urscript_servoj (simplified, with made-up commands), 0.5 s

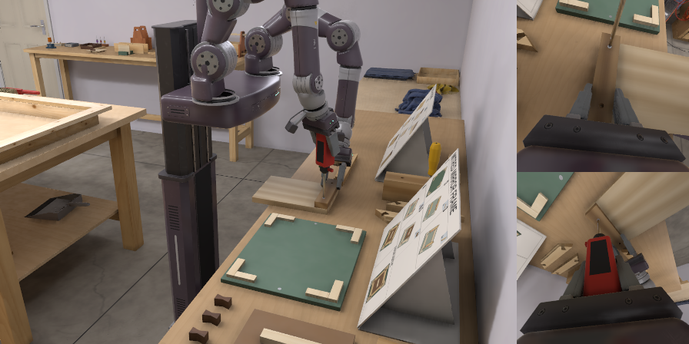R joints -7 16 37 121 -65 -21 12, 357 -78 197, 20 35 -91, -87 49 0, 46. L joints -5 52 49 82 99 41 -5, 355 19 41, 1 -66 -75, -100 0 -1, 39. Torso joints 885. Base. Camera 624 -1317 659, -33 86 -39, 93 36 0
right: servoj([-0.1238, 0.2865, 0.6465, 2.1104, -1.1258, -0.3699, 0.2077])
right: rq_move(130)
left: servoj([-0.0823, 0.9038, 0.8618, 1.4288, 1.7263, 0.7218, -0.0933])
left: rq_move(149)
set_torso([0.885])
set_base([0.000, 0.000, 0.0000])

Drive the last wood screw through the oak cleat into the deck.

right: servoj([-0.1319, 0.2877, 0.6997, 2.0689, -1.0647, -0.3654, 0.1624])
right: rq_move(157)
left: servoj([-0.0820, 0.9076, 0.8608, 1.4263, 1.7258, 0.7232, -0.0915])
left: rq_move(254)
set_torso([0.884])
set_base([0.000, 0.000, -0.0001])
